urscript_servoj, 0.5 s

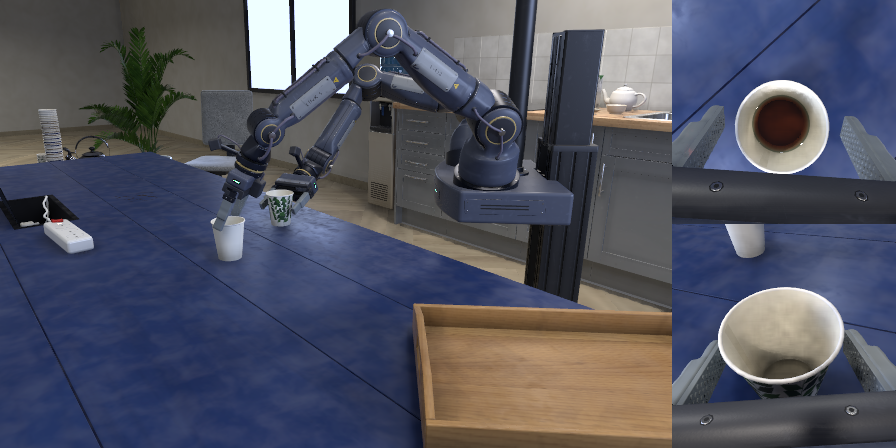R joints 2 77 18 78 85 23 27, 602 124 801, 35 84 -42, 92 -38 0, 96. L joints 9 51 -21 71 15 30 144, 653 393 844, 43 -2 -90, -4 -100 0, 96. Torso joints 497. Camera 261 1496 1172, 13 -95 -29, -99 -13 -1
servoj([0.0347, 1.3370, 0.3144, 1.3625, 1.4900, 0.4034, 0.4633]) # right
rq_move(32) # right
servoj([0.1559, 0.8864, -0.3618, 1.2314, 0.2646, 0.5269, 2.5146]) # left
rq_move(32) # left
set_torso([0.497])

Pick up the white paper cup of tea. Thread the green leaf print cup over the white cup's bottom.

servoj([0.0332, 1.3357, 0.3117, 1.3613, 1.4859, 0.4047, 0.4705]) # right
rq_move(123) # right
servoj([0.1531, 0.8817, -0.3636, 1.2352, 0.2639, 0.5293, 2.5157]) # left
rq_move(107) # left
